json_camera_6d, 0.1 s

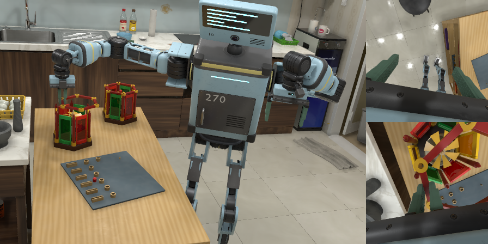R -564 -98 1999, -11 91 40, 94 -4 34, 11. L 356 -7 1508, -11 91 40, -98 -16 9, 110. Base. Camera 1025, 11 -91 -41
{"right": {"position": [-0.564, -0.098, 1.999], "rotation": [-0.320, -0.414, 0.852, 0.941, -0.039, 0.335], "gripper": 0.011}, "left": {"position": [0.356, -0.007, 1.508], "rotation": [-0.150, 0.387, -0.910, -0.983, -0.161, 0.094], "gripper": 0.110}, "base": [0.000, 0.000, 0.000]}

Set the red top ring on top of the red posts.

{"right": {"position": [-0.595, -0.106, 2.028], "rotation": [-0.295, -0.418, 0.859, 0.949, -0.020, 0.316], "gripper": 0.000}, "left": {"position": [0.356, -0.007, 1.508], "rotation": [-0.150, 0.387, -0.910, -0.983, -0.160, 0.094], "gripper": 0.110}, "base": [0.000, 0.000, 0.000]}
